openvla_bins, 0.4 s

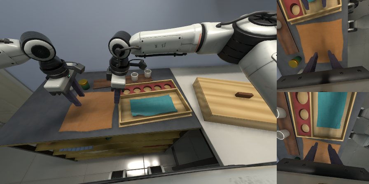R -107 24 464, -22 62 75, 8 78 -62, 45. L -290 35 455, -7 62 78, 9 78 -61, 46. Base. Camera 472, 0 -67 -74

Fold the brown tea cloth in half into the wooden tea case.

75 150 159 116 140 125 89 74 148 161 115 141 124 91 128 128 128
